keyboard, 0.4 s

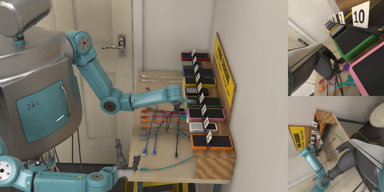R -55 871 932, 8 -21 98, 59 80 12, 96, tips 15 -12 123, 21 106 124, 4 106 125. L 164 992 1345, 8 99 12, -2 12 -99, 0, tips 16 -38 107, 19 -52 109, 7 -45 63. Base. Camera 1072, 0 56 83, 100 0 0

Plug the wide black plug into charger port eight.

L> a1 r1 s1 k7
